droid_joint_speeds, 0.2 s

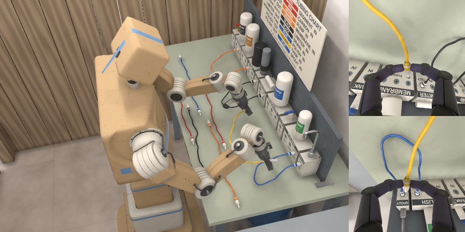R joints 30 -4 -17 89 -20 -96 -47, 514 -152 98, 41 -1 -91, 9 100 4, 9, tips 0 -14 129, 0 12 130. L joints 33 -4 -18 84 -19 -99 -35, 510 155 90, 33 5 -94, -31 95 -5, 9, tips 0 14 130, 0 -12 131. Torso joints 600. Base. Camera 32 -987 1428, 8 67 -74, 98 -19 -7

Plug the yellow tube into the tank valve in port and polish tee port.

[0.00, 0.00, 0.00, -0.01, 0.00, 0.00, 0.00, 1.00, 0.000, 0.000, 0.000, 0.000, 0.000, 0.000, 0.00, 0.00, 0.00, -0.01, 0.00, 0.00, 0.00, 1.00, 0.000, 0.000, 0.000, 0.000, 0.000, 0.000, 0.000, 0.004, 0.004, -0.02]
